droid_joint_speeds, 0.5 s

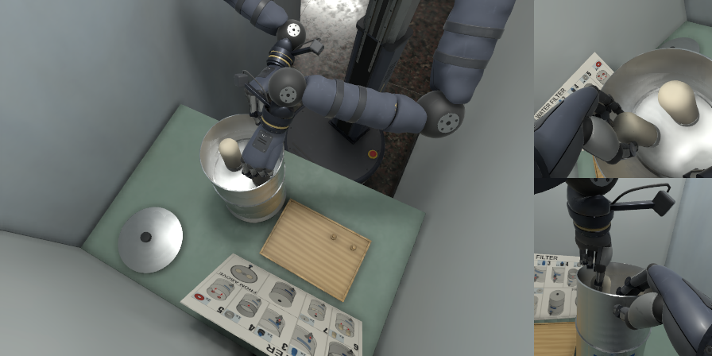R joints 57 20 -115 108 -32 -77 141, 456 69 302, 47 54 -70, 87 -12 49, 0, tips 16 40 124, 24 55 125, 6 52 126, -10 43 56, -22 42 51. L joints 30 24 -46 103 7 -88 59, 544 136 293, -1 0 -100, -97 -24 1, 27, tips 16 -17 124, 14 -75 125, 7 -43 70, -9 -40 62, -21 -39 56. Torso joints 940. Base. Camera 690 396 995, -18 -30 -94, -75 66 -6

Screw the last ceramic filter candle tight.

[0.00, 0.00, 0.00, 0.00, 0.00, 0.00, 0.00, 1.00, 0.000, 0.000, 0.000, 0.000, 0.000, 0.000, 0.000, 0.000, 0.000, 0.000, 0.000, 0.000, 0.000, 0.000, 0.000, 0.29, 0.44, -0.19, -0.25, 1.52, 0.96, -2.00, 0.87, 0.000, 0.000, 0.000, 0.002, 0.001, 0.000, 0.000, 0.000, -0.010, -0.002, -0.001, -0.008, -0.002, -0.002, -0.005, 0.000, 0.000, 0.000, 0.000]
